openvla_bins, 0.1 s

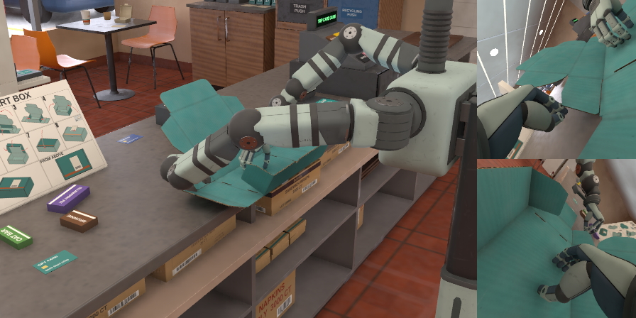R 59 27 1720, 1 92 39, -81 24 -54, 46, tips 13 10 104, 18 69 105, 3 69 105, -11 71 102. L -166 53 1611, -4 59 81, 8 81 -59, 0, tips 11 -39 101, 20 -41 105, 3 -42 105, -10 -42 102. Base. Camera 1654, -2 -92 -39

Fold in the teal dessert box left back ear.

128 128 128 128 128 128 152 128 128 128 128 128 128 128 128 128 128 128 128 138 130 128 125 133 130 1 128 128 128 128 128 128 128 128 128 128 128 128 128 128 128
